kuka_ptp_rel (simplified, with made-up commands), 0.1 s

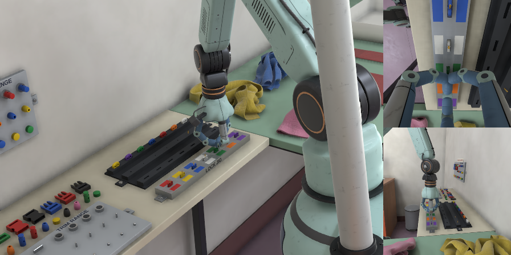R joints 42 39 111 12 25 -6, 322 -313 33, 0 0 -100, 69 -72 0, 0, tips 0 -5 132, 6 5 132, -5 4 132. Torso joints 277. Base. Camera -176 1067 855, 34 -82 -46, -94 -34 -7

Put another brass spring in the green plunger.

PTP_REL {A1 -0.03, A2 0.10, A3 0.00, A4 0.05, A5 -0.09, A6 -0.02}
